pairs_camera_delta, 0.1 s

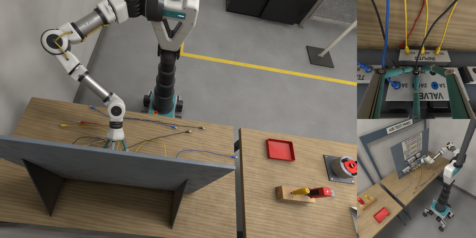R -321 230 998, -13 95 28, 89 24 -39, 25, tips 0 -21 199, 18 11 200, -14 8 198. Base. Camera 1964, 13 -44 -89

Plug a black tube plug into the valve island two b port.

position x=+0 y=-1 z=+4 rotation rx=-4.1 ry=-0.1 rz=+0.0 grip=+3 thumb thumb_x=+0 thumb_y=+0 thumb_z=+0 index index_x=-1 index_y=-1 index_z=-1 middle middle_x=-6 middle_y=+4 middle_z=+2 | base forward=+0 left=+0 turn_left=+0.0
